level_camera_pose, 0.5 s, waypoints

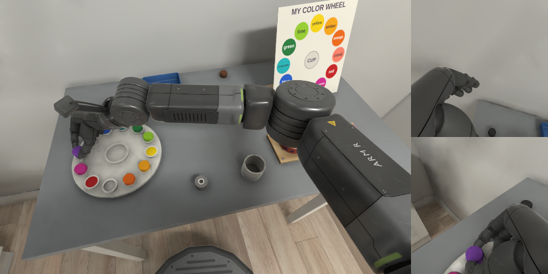R -302 415 251, -45 78 -43, -69 0 72, 10, tips 15 28 124, 15 62 126, 6 45 63, -10 43 56, -22 41 51. L -397 158 280, 52 70 49, 69 0 -73, 96, tips 15 12 123, 21 -106 124, 4 -106 125, -13 -107 122, -28 -104 102. Base. Camera 456, 1 82 57, 100 -1 0
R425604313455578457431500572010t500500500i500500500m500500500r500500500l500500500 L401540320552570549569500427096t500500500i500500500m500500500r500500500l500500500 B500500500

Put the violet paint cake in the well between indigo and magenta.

R425606313455578457431500572000t500514496i502486496
